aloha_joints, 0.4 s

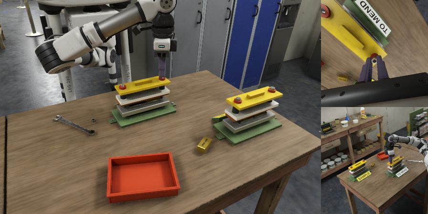R joints 43 107 -58 108 -63 113 -163, 620 101 1004, 1 0 -100, -85 52 -1, 13. Torso joints 471. Base. Camera 1266 -254 1343, -74 40 -55, 47 88 1
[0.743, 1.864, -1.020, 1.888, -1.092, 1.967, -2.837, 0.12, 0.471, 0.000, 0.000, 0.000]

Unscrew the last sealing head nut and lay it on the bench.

[0.735, 1.877, -1.016, 1.870, -1.085, 1.976, -2.833, 0.08, 0.471, 0.000, 0.000, 0.000]
